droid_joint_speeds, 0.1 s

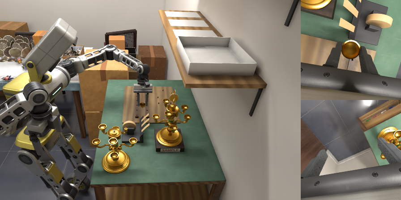R joints 156 73 -115 118 -54 115 -131, 280 -319 348, 0 0 -100, 0 100 0, 110. L joints 101 56 -102 90 -68 70 -43, 501 239 157, 10 -37 -92, -96 -28 1, 37. Torso joints 429. Base. Camera 735 -818 966, -14 80 -58, 98 21 5

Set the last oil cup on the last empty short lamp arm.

[0.00, 0.00, 0.00, 0.00, 0.00, 0.00, 0.00, 0.00, 0.10, -0.44, 0.21, -0.03, 0.13, 0.21, -0.12, 1.00, 0.000, 0.000, 0.000, 0.00]
